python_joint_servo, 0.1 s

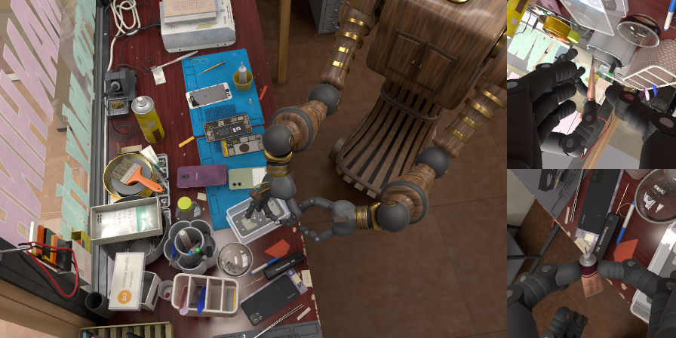R joints 58 -11 70 13 -94 106, 786 -52 194, 48 39 -78, 5 -91 -42, 13, tips 0 -18 129, 23 89 139, 0 13 131, -23 89 139. L joints 43 -8 81 46 -81 -111, 739 -8 187, 44 -80 -41, 70 59 -40, 29, tips 0 23 145, 23 -23 146, 0 -23 146, -23 -23 146. Torso joints 594. Camera 1150 164 1317, -36 -29 -89, -60 80 -2
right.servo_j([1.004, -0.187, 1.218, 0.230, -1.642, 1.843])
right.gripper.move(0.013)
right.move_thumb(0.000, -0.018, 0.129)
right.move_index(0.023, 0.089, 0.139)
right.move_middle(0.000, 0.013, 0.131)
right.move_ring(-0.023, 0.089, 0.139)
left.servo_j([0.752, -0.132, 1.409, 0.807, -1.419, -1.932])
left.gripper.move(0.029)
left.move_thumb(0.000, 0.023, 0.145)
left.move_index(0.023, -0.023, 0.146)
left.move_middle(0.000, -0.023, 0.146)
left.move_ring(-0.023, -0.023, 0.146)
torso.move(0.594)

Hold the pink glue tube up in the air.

right.servo_j([1.006, -0.187, 1.214, 0.228, -1.640, 1.845])
right.gripper.move(0.000)
right.move_thumb(0.000, -0.016, 0.128)
right.move_index(0.023, 0.090, 0.138)
right.move_middle(0.000, 0.009, 0.128)
right.move_ring(-0.023, 0.090, 0.138)
left.servo_j([0.776, -0.155, 1.338, 0.795, -1.392, -1.954])
left.gripper.move(0.025)
left.move_thumb(0.000, 0.019, 0.144)
left.move_index(0.023, -0.022, 0.146)
left.move_middle(0.000, -0.022, 0.146)
left.move_ring(-0.023, -0.022, 0.146)
